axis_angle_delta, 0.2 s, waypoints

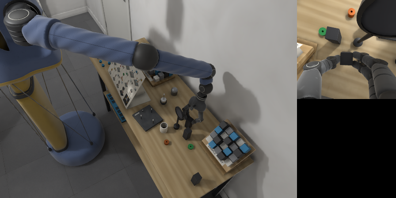R 796 -663 90, -26 -8 -96, -33 94 0, 30, tips 0 -27 176, 15 26 178, -15 26 178. Base. Camera 246 -1257 1296, 24 56 -79, 92 -40 0

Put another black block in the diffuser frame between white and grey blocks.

position: 0.0 0.1 0.5; gripper: 1.5; thumb: 0.0 2.4 -1.0; index: 0.0 -1.9 -0.6; middle: 0.0 -1.8 -0.6
